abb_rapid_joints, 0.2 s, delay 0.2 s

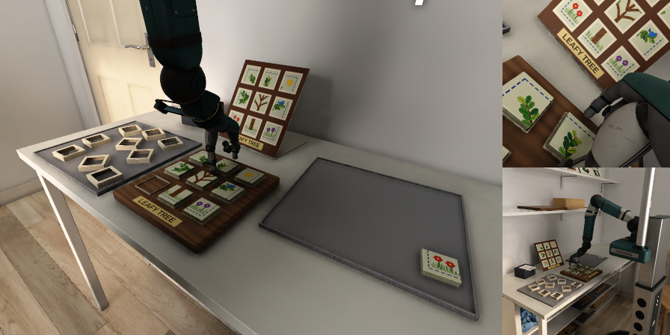R joints -5 60 114 -31 0, 556 62 48, 0 0 -100, 100 10 0, 43, tips 15 7 125, 15 87 126, 7 43 71. Torso joints 782. Camera 172 -353 351, 66 57 -50, 66 -75 2
MoveAbsJ [-5.4,59.6,114.3,-31.1,-0.2], vmax, fine, tool0;
g_MoveTo 42.8;
Set_thumb [14.9,7.2,124.5];
Set_index [15.0,86.8,125.9];
Set_middle [6.6,43.2,70.7];
Set_torso [781.6];

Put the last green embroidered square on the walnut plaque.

MoveAbsJ [1.4,54.5,117.8,-29.8,6.3], vmax, fine, tool0;
g_MoveTo 41.3;
Set_thumb [14.9,7.8,124.5];
Set_index [15.0,85.8,124.9];
Set_middle [6.6,43.2,73.7];
